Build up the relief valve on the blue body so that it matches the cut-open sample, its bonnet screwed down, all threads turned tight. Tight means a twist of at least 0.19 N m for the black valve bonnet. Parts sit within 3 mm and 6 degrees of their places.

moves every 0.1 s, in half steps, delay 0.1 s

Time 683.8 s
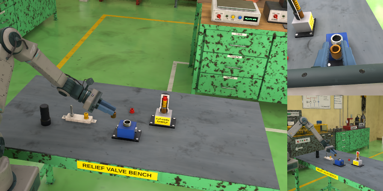C530 R482707565589542485483500401023e387616534

R558510487
R550514488
R537514492
R519518497
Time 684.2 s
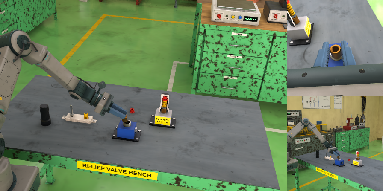C530 R496710563589543485483500401023e395621537

R507520497
R501526498
R506528499
hold
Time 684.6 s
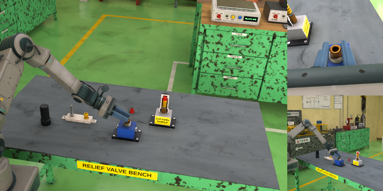C530 R497714562589543485483500401023e395623539

R502512501
hold
hold
R503508500500500503513
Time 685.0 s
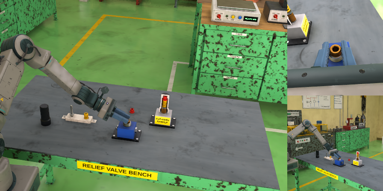C530 R497715562589542485483500401023e395625539

hold
hold
hold
hold
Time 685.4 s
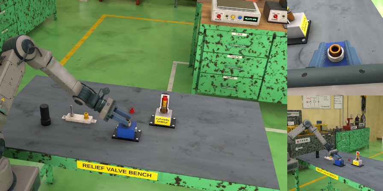C530 R497716562589543485483500401036e396625539

hold
R499482502
R497460500
R490440503500496503500
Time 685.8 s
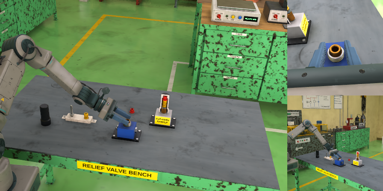C530 R497714562589543485483500401036e395624539

R483436507501492506503
R464454516501484513500
R448482525502476518500
R439500528501472520500
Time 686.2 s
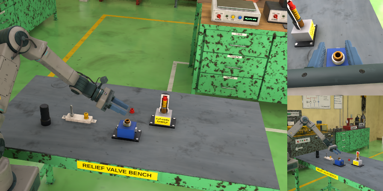C530 R491702565587549493492500400039e392609528

R438506530500472522503
R439506528498472523500
R438506525498472523500
R437506527497472522500
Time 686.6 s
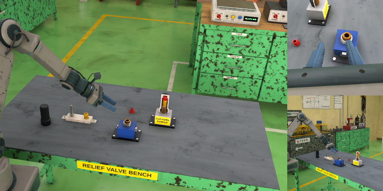C530 R480703570579561508511500401042e391603522

R437506527494472523504
R436508526494472523500
R436506526494472523500
R436506526492472521500
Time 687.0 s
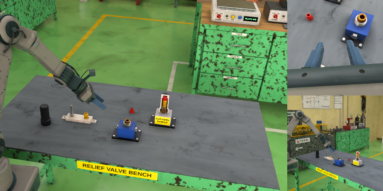C530 R466704576565573521531500405046e393597515

R437506524491474520504
R435506523491472520500
R435504523489472519500
R436506521487472518500
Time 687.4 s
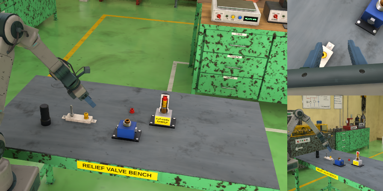C530 R452706581548583528550500413050e398594509

R436510521486472520503
R438514522487472518500
R443518519487474515500
R456524513489482512500
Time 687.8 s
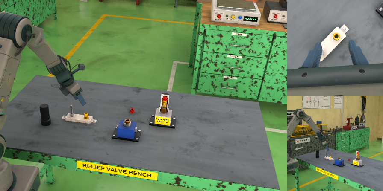C530 R438707586531591528566500425053e406594506

R473526508494488508500
R488518504497494505500
R496506502
hold
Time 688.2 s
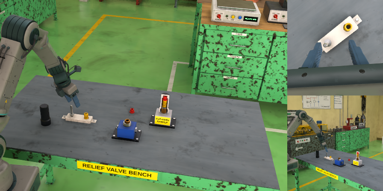C530 R431712588523594525574500432053e410597509

hold
R490510510500500500487
R482520522501500498479
R481532523
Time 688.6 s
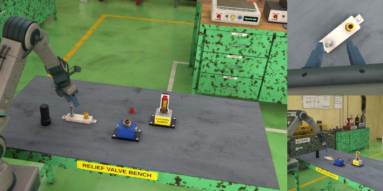C530 R430713589523594525574500432033e410597510

R486538517
R494540508
R499534502
R500520500
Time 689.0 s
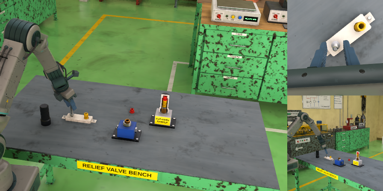C530 R428722592523594525574500432032e408602517

hold
hold
R498500499500500500468
hold
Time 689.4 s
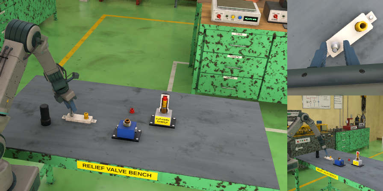C530 R428723592523594525574500432032e408603518

hold
hold
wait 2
R500480500
R503460500
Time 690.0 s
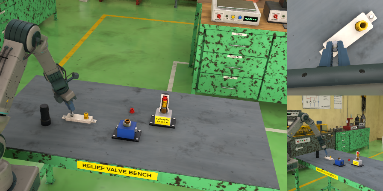C530 R428723592523594525574500432009e408603518

R520444489500504500500
R539438479500508500500
R566446465499514502500
R585458455499520502500
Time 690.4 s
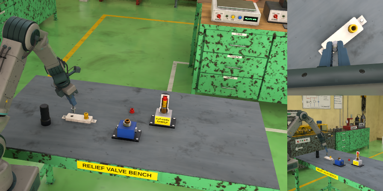C530 R432712590524594525572500430009e410598511

R599470449500522500500
R600478448500522500500
R598482447500522500500
R600482448500522500500
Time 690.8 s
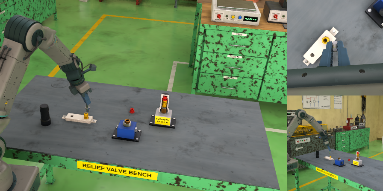C530 R451705580527594521560500420009e416595502

R598482447501522498500
R598484447498522499500
R596484450498520499500
R589486453500520500500
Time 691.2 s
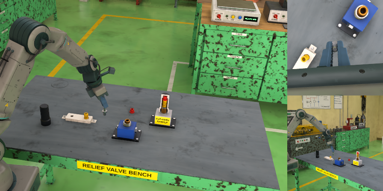C530 R473702569530594516546500411009e422594497

R572486460501516498500
R549490471501512498500
R525496486
hold
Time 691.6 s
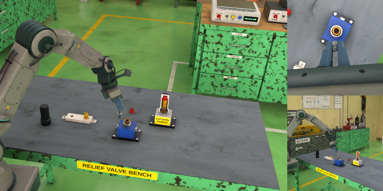C530 R488699561532594512536500407009e427595493

hold
hold
hold
R514500508
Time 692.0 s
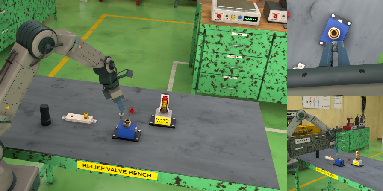C530 R489699560532594512535500406009e427595493

R527502514499500502500
R533506516
R530508513
R519512508
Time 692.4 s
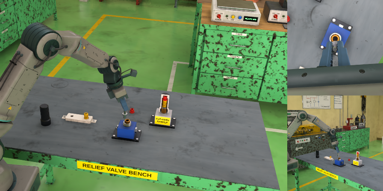C530 R494700562531594511535500406009e431598495

R508516503
R500518500
R498518499
R500518500
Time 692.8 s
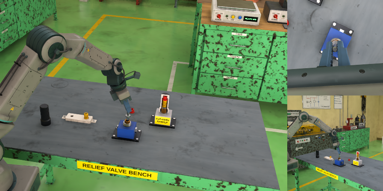C530 R496703563532594512535500406009e433601497

R500518500
R500512500
hold
hold
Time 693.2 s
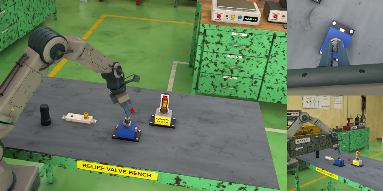C530 R496706563532594512535500406009e434602498

hold
R500500500500500500515
hold
hold
hold
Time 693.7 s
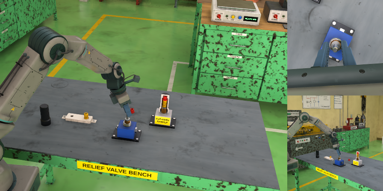C530 R496706563532594512535500406024e434602498

hold
hold
R500478500
R496460502500498500505
R471462514501494498500
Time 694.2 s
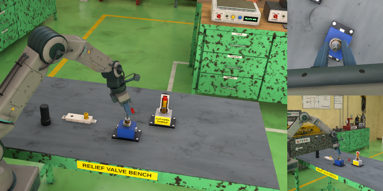C530 R496702563532594512535500406029e433600496

R443480529500488500508
R423506541500484500500
R413532544500482500507
R408544548500480500500
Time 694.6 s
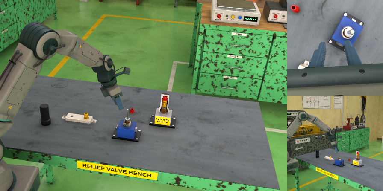C530 R481703571531594516545500411044e427598499

R407544550500480500508
R408542548500480500500
R408544548500480500507
R409544546500480500500
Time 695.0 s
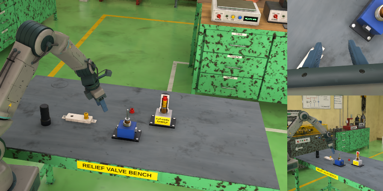C530 R461712581528594520558500419059e421600507

R416540544500482500503
R433530533500484500500
R452522523500488500500
R475512512
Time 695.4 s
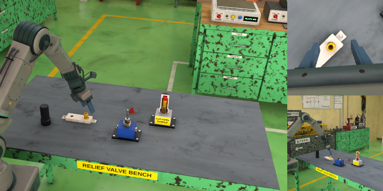C530 R446719589526594523567499426062e417603514

hold
hold
hold
hold
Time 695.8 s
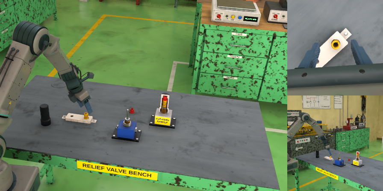C530 R445720589526594523567500426062e416603514

R500516500502500501479
R502532501502500501478
R502540501
R500534500
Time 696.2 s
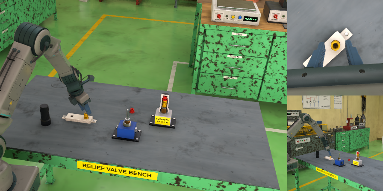C530 R446725589525594523567500426040e417605517

R500520497
R500506500
hold
R500500500500500500460
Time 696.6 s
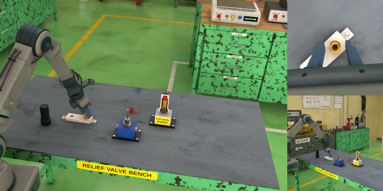C530 R445728589525594523567500426040e417607519

hold
hold
hold
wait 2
R500480500
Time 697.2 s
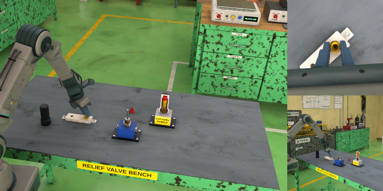C530 R446728589525594523567500426020e417607518

R504460498
R519444487500504500500
R538438473499510502500
R559438461499516502500
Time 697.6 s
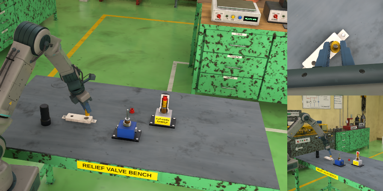C530 R448719587526594523566500425020e417603514

R573442451500520500500
R581444447500520500500
R582444445500520500500
R583444444498520499500
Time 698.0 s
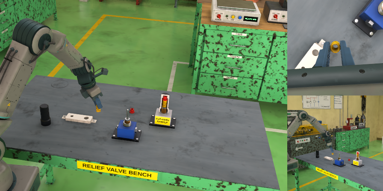C530 R464706577528594519555501416020e421597503

R582446445498520499500
R580446448500520500500
R573450451500520500500
R559460461500516500500
